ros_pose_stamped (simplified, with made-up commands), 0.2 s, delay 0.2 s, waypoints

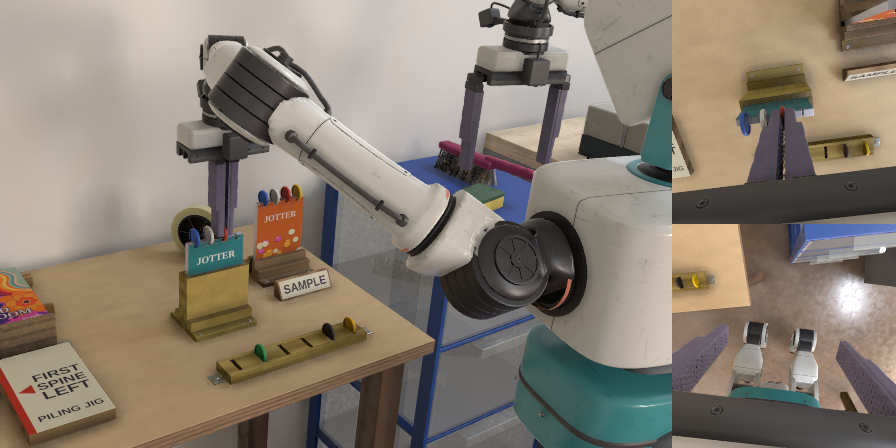R 372 14 295, 0 0 -100, 0 -100 0, 128. L 502 417 164, 0 0 -100, 23 -97 0, 3. Base. Camera -584 712 671, 84 -37 -40, -38 -92 8
right_pose: {position: {x: 0.3721, y: 0.0140, z: 0.2951}, orientation: {x: -1.000, y: 0.000, z: 0.000, w: 0.001}}
right_gripper: {position: 0.1280}
left_pose: {position: {x: 0.5019, y: 0.4166, z: 0.1637}, orientation: {x: 0.993, y: 0.116, z: 0.002, w: 0.001}}
left_gripper: {position: 0.0034}
base: {forward: 0.0000, left: 0.0000, turn_left: 0.000}

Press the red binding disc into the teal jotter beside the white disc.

right_pose: {position: {x: 0.3721, y: 0.0140, z: 0.2950}, orientation: {x: -1.000, y: 0.000, z: 0.000, w: 0.001}}
left_pose: {position: {x: 0.5021, y: 0.4165, z: 0.1581}, orientation: {x: 0.993, y: 0.119, z: 0.001, w: 0.002}}
left_gripper: {position: 0.0134}
base: {forward: -0.0003, left: 0.0000, turn_left: 0.000}
